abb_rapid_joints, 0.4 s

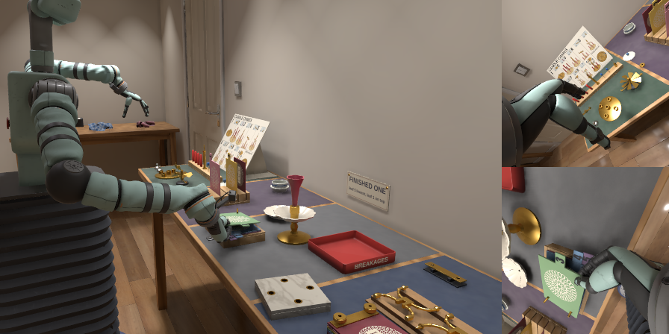R joints -5 61 -6 91 112 -53 123, 432 -420 863, 65 74 -16, 2 -23 -97, 0, tips 15 33 103, 18 43 105, 6 42 104. L joints -67 100 72 123 100 -61 51, 378 413 1105, 0 0 -100, -100 0 0, 81, tips 13 10 103, 18 -89 104, 3 -90 105. Torso joints 296. Base. Camera -22 -1409 1289, 46 86 -23, 88 -47 0
T_ROB_R: MoveAbsJ [-4.8,61.5,-5.9,90.7,112.2,-53.0,123.0], vmax, fine, tool0;
T_ROB_R: g_MoveTo 0.0;
T_ROB_R: Set_thumb [14.6,33.4,103.5];
T_ROB_R: Set_index [17.8,43.3,104.8];
T_ROB_R: Set_middle [5.8,42.1,103.7];
T_ROB_L: MoveAbsJ [-67.0,99.8,72.0,123.0,99.9,-60.8,50.9], vmax, fine, tool0;
T_ROB_L: g_MoveTo 80.6;
T_ROB_L: Set_thumb [12.7,10.4,103.3];
T_ROB_L: Set_index [17.8,-89.1,104.3];
T_ROB_L: Set_middle [3.4,-89.5,105.2];
Set_torso [295.9];
Set_base [0.0,0.0,0.0];

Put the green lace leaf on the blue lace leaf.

T_ROB_R: MoveAbsJ [-4.4,61.7,-6.5,90.7,111.4,-52.8,123.7], vmax, fine, tool0;
T_ROB_R: Set_thumb [15.8,55.8,92.0];
T_ROB_R: Set_index [16.2,28.3,96.7];
T_ROB_R: Set_middle [4.6,35.3,99.5];
Set_base [0.0,0.2,0.0];
